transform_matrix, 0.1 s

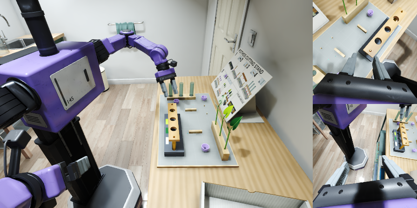R 345 -328 1107, -31 69 -66, 83 54 17, 94. L 449 261 978, 39 -39 -84, -70 -72 1, 46. Base. Camera 642 -479 1449, -29 77 -57, 95 31 -6
right matrix: -0.468 0.826 -0.313 0.345 0.490 0.538 0.686 -0.328 0.735 0.168 -0.656 1.107; gripper: 0.094
left matrix: 0.605 -0.696 0.387 0.449 -0.579 -0.718 -0.385 0.261 0.546 0.009 -0.838 0.978; gripper: 0.046
base: 0.000 0.000 0.000

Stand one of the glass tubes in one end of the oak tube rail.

right matrix: -0.469 0.826 -0.313 0.345 0.490 0.538 0.686 -0.328 0.735 0.168 -0.657 1.107
left matrix: 0.711 -0.546 0.443 0.429 -0.460 -0.838 -0.294 0.322 0.532 0.005 -0.847 0.975
